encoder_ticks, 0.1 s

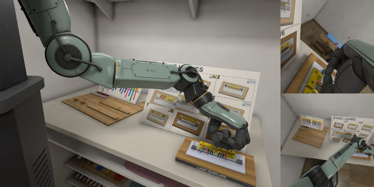R joints 78 12 72 -44 -59 59, 82 -578 52, -20 -9 -98, -54 -82 18, 0, tips 22 48 129, 25 64 130, 8 53 80, -13 50 71. Torso joints 826. Base. Camera -353 -259 384, 94 -8 -32, -8 -100 3
2931,2185,2863,1548,1380,2721,0,22,48,129,25,64,130,8,53,80,-13,50,71,826,0,0,2048

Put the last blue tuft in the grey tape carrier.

2938,2177,2870,1560,1403,2707,1,23,50,127,26,62,129,8,53,80,-13,50,71,826,0,0,2048
